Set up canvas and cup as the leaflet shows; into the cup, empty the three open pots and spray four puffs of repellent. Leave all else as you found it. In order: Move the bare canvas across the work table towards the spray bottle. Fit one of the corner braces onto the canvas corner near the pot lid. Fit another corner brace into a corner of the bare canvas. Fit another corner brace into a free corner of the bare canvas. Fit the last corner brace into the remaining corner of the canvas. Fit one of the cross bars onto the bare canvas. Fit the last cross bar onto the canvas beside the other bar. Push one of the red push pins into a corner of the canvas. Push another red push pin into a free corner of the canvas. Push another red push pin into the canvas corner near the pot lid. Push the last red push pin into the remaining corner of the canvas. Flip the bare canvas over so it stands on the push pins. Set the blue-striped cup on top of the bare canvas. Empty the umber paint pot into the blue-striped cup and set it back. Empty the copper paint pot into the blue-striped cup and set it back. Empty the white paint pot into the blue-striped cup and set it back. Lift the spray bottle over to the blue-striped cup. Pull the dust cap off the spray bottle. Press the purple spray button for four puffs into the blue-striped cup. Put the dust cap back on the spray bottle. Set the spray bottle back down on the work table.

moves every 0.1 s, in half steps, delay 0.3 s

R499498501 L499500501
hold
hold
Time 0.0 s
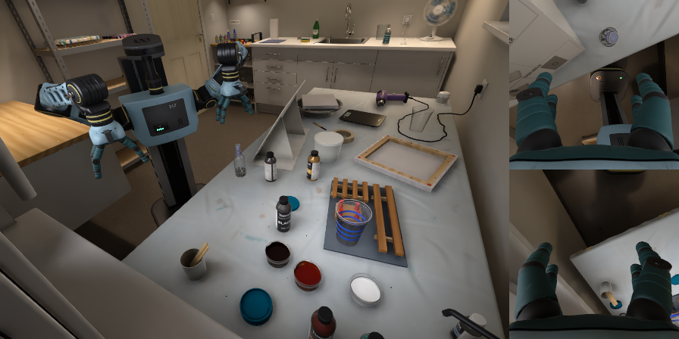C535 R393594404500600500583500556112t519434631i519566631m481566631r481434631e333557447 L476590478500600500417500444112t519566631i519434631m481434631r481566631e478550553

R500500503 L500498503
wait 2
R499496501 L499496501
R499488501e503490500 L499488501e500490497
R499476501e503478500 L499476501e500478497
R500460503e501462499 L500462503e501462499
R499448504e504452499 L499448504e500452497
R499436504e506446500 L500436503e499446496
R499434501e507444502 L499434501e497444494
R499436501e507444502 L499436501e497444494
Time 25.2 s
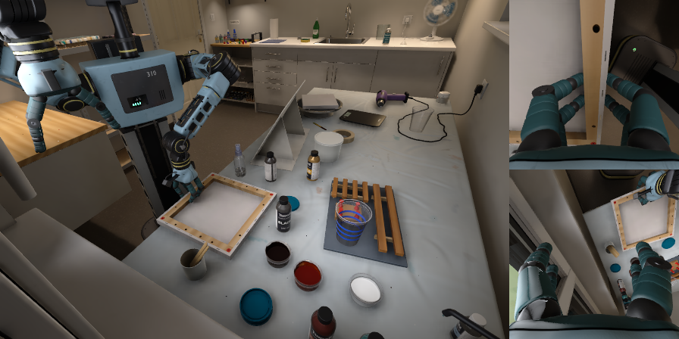C535 R407548362500600500577500563112t519434631i519566631m481566631r481434631e343511401 L431645423500600500414500551021t518520630i519482630m481482630r481519631e471546473

L500496503500500500500
R501498507 L500498503t500473488i500544465m500543467r500457472
R514498517 Lt500490497i500518492m500518493r500483494
R529498533 L500498503500500500500t500501500i500499500m500499500r500501500
R553498554 Lt500503500i500497500m500497500r500503500
R571498573e545488515 Lt500505500i500495500m500495500r500505500
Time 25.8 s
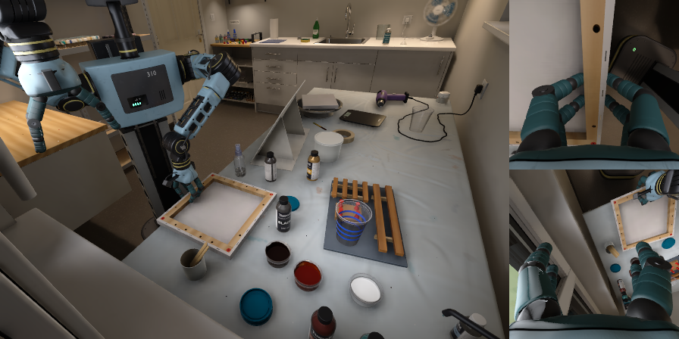C535 R407548363500600500577500563112t519434631i519566631m481566631r481434631e343511401 L431645423500600500414500551022t518520630i519482630m481482630r481520631e471547473

R582498584e553484520 Lt500508500i500492500m500492500r500508499
R585498587e559486523 L501496501i500492500m500492500
R577500582e559490523 L500480503t500503501i500494501r500504500
R566500570 L500456503m500497500
R550500554 L499422501e510454516
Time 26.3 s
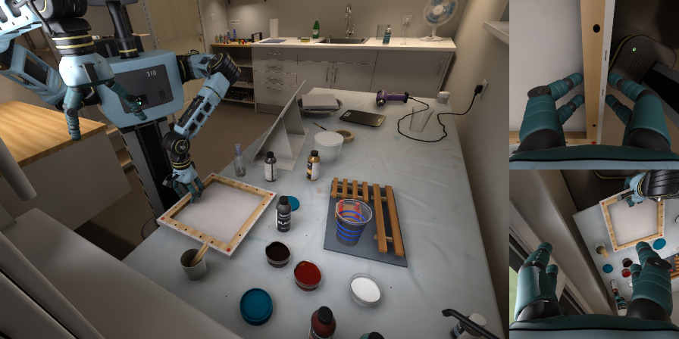C535 R421547376499600500577501563112t519434631i519566631m481566631r481434631e352508404 L431645423500600500414500551038t518528631i519474630m481474631r481528631e471547473

R536498540 L497396503e508438520
R521500524 L494380506
L489378508m500500501
L480390514
R500498503 L473406518
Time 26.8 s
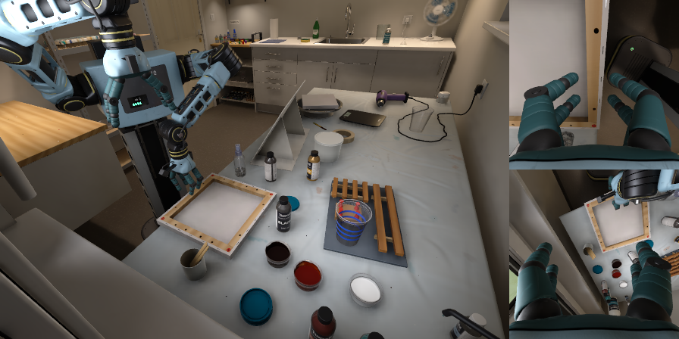C535 R432548386499600500577501563112t519434631i519566631m481566631r481434631e359507407 L431632423500600500414500551042t518529632i519471631m481471630r481529631e472540475

L473430518
L476452515
L483474511
hold
hold
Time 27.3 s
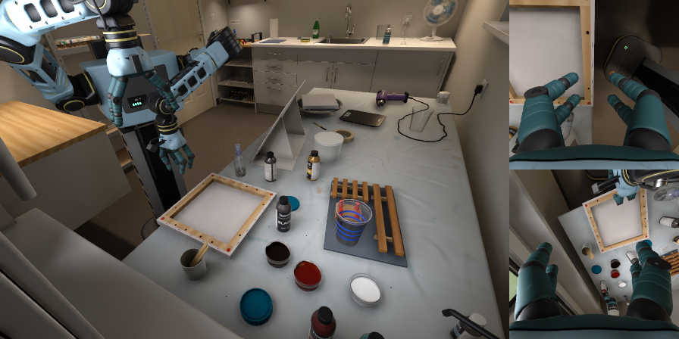C535 R432548387500600500577500563112t519434631i519566631m481566631r481434631e360507408 L427612426500600500414500551042t518529632i519471631m481471631r481529631e473529480

L500498503
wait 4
R499498504 L501500501
R497498506
L501500504
R499498504
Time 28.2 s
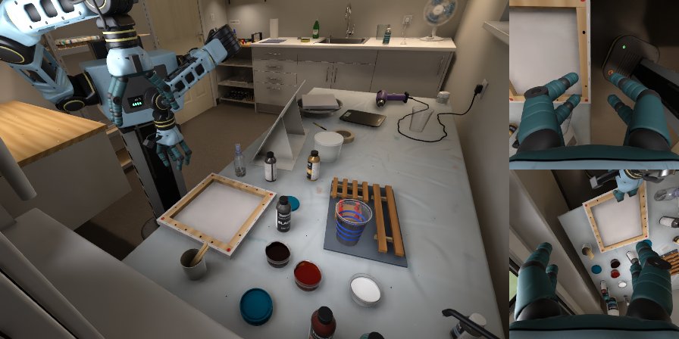C535 R432548387500600500577500563112t519434631i519566631m481566631r481434631e360507408 L426610427500600500414500551042t518529632i519471631m481471631r481529631e473527481

L500500503
hold
hold
B502503497
B508510489
B518520477
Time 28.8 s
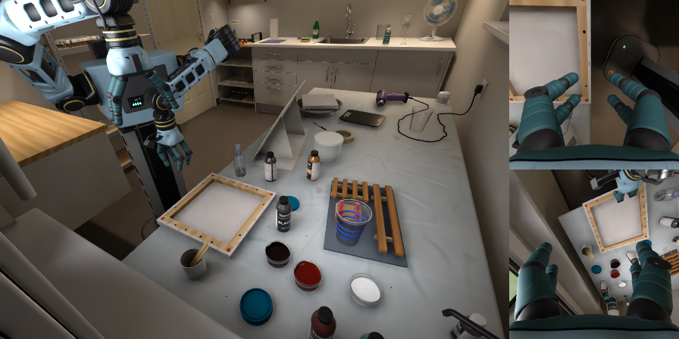C535 R432547387500600500577500563112t519434631i519566631m481566631r481434631e360507408 L426610427500600500414500551042t518529632i519471631m481471631r481529631e473528481

B528531464
B536539455
B541545448
B544547445
B544547444
